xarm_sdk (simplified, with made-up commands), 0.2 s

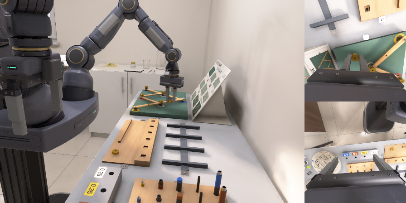R 268 -421 255, 0 0 -100, 0 100 0, 110. L 498 273 91, 0 0 -100, -95 30 0, 24. Base. Camera 543 -799 430, -12 94 -31, 99 14 4
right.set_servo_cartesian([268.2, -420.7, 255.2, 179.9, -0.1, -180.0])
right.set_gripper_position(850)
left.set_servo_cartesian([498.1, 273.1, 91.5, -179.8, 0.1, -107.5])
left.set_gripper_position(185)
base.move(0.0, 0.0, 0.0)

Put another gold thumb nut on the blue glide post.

right.set_servo_cartesian([268.3, -420.5, 255.2, 180.0, -0.1, -180.0])
left.set_servo_cartesian([513.5, 318.9, 90.6, -179.7, 0.1, -99.2])
left.set_gripper_position(0)
base.move(0.1, -0.2, 0.0)
